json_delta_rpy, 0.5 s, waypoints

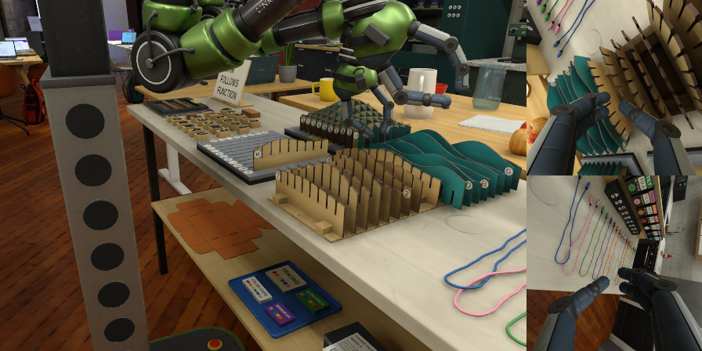R 336 -490 286, 57 -58 -59, 41 -42 81, 12, tips 0 -15 145, 12 14 147, -12 14 147. L 441 -211 151, 35 -28 -89, -79 42 -45, 11, tips 0 14 145, 12 -14 146, -12 -14 146. Base. Camera -100 -905 381, 35 86 -36, 92 -38 -1

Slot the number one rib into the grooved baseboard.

{"right": {"position": {"x": 0.1, "y": 0.1, "z": 0.0}, "rotation": {"roll": -0.1, "pitch": 0.0, "yaw": 0.0}, "grip": 0.10, "thumb": {"thumb_x": 0.0, "thumb_y": -0.3, "thumb_z": 0.1}, "index": {"index_x": 0.0, "index_y": 0.8, "index_z": 0.5}, "middle": {"middle_x": 0.0, "middle_y": 0.8, "middle_z": 0.5}}, "left": {"position": {"x": 18.4, "y": -9.5, "z": 0.9}, "rotation": {"roll": 11.6, "pitch": -2.0, "yaw": -42.2}, "grip": 0.08, "thumb": {"thumb_x": 0.0, "thumb_y": -0.7, "thumb_z": -0.1}, "index": {"index_x": 0.0, "index_y": -0.1, "index_z": 0.0}, "middle": {"middle_x": 0.0, "middle_y": 0.6, "middle_z": -0.1}}, "base": {"forward": -0.3, "left": -0.1, "turn_left": 0.0}}
